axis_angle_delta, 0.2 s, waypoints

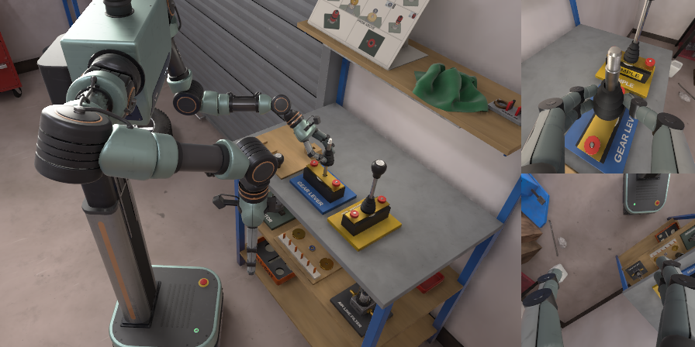R 394 -408 380, 0 0 -100, 0 100 0, 126, tips 0 -75 146, 12 74 147, -12 74 147. L 625 150 171, 70 -40 -59, -50 -87 -1, 35, tips 0 28 145, 12 -21 147, -12 -27 147. Base. Camera 419 -1028 1152, -1 74 -68, 100 3 2

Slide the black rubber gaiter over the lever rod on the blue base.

right position: 0.0 0.0 0.0; rotation: -0.49 0.87 0.01 0.1; index: 0.0 0.0 0.0; middle: 0.0 0.0 0.0
left position: 0.0 0.0 -4.1; rotation: 0.81 -0.06 0.59 0.1; gripper: 2.0; thumb: 0.0 -1.1 -0.3; index: 0.0 0.8 -0.2; middle: 0.0 0.8 -0.2
base: 0.0 0.0 0.0
